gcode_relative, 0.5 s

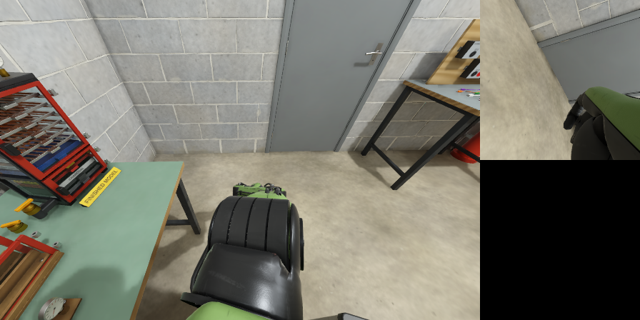R 81 -653 436, -62 -4 -78, 1 -100 5, 29, tips 16 17 107, 16 77 108, 7 43 74, -10 40 66. Base. Head -76 43. Camera 70 -81 1259, 18 -71 -68, -97 -24 0

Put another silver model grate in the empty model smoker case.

G91 G1 X-0.2 Y0.1 Z-29.7
